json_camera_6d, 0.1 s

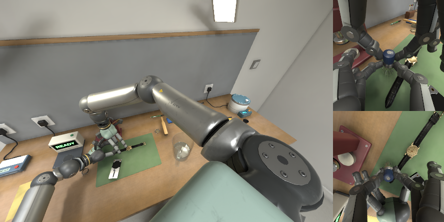R -328 189 689, -1 75 67, 81 40 -44, 17, tips 0 -18 144, 23 89 139, 0 17 146, -23 91 138. L -332 219 707, 50 -21 84, 82 42 -39, 20, tips 0 19 145, 23 -78 145, 0 -18 146, -23 -78 145. Base. Head -39 41. Camera 669, 0 -75 -66
{"right": {"position": [-0.328, 0.189, 0.689], "rotation": [0.593, -0.530, 0.606, 0.805, 0.403, -0.435], "gripper": 0.017, "thumb": [0.000, -0.018, 0.144], "index": [0.023, 0.089, 0.139], "middle": [0.000, 0.017, 0.146], "ring": [-0.023, 0.091, 0.138]}, "left": {"position": [-0.332, 0.219, 0.707], "rotation": [0.273, -0.884, -0.381, 0.822, 0.420, -0.385], "gripper": 0.020, "thumb": [0.000, 0.019, 0.145], "index": [0.023, -0.078, 0.145], "middle": [0.000, -0.018, 0.146], "ring": [-0.023, -0.078, 0.145]}, "base": [0.000, 0.000, 0.000], "head": [-0.680, 0.721]}

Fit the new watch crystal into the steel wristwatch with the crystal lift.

{"right": {"position": [-0.328, 0.189, 0.689], "rotation": [0.594, -0.530, 0.605, 0.804, 0.404, -0.435], "gripper": 0.002, "thumb": [0.000, 0.000, 0.136], "index": [0.023, 0.082, 0.143], "middle": [0.000, -0.012, 0.132], "ring": [-0.023, 0.084, 0.142]}, "left": {"position": [-0.332, 0.219, 0.707], "rotation": [0.272, -0.884, -0.380, 0.824, 0.418, -0.383], "gripper": 0.005, "thumb": [0.000, -0.003, 0.135], "index": [0.023, -0.078, 0.145], "middle": [0.000, 0.019, 0.125], "ring": [-0.023, -0.078, 0.145]}, "base": [0.000, 0.000, 0.000], "head": [-0.680, 0.721]}
